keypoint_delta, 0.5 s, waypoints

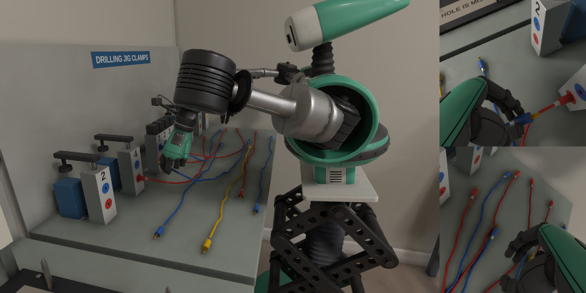R 16 303 1142, -12 96 -24, 25 26 93, 25, tips 15 27 124, 24 67 125, 6 66 125, -10 40 66, -22 39 60. L -165 348 748, -23 88 42, 22 -38 90, 8, tips 15 -33 124, 26 -56 126, 8 -57 125, -10 -42 56, -22 -41 51. Base. Camera 1310, 0 35 94, 100 0 0

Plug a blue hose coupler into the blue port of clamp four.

R500501501501500503498498494t500500500i500500500m500500500r500500500l500500500 L454510505498504492501497508t503471488i495516493m498512494r500500500l501501501 B501500501
